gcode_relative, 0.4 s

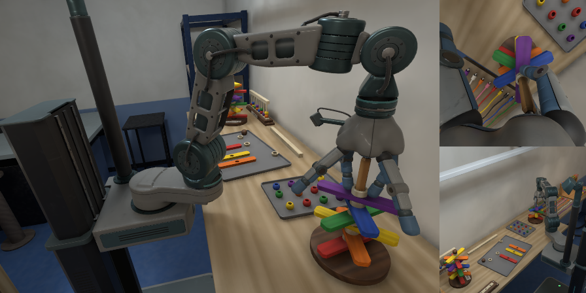R 505 -304 200, 0 0 -100, 99 -13 0, 139, tips 0 -126 136, 32 0 163, 0 32 163, -126 0 136. Base. Camera 178 -643 498, 14 90 -42, 98 -19 -8

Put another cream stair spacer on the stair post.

G91 G1 X0.0 Y0.0 Z0.0 A0.0 B0.0 C0.0 S141.5
M100 (index) 5.9 0.0 0.8
M100 (middle) 0.0 5.6 0.8
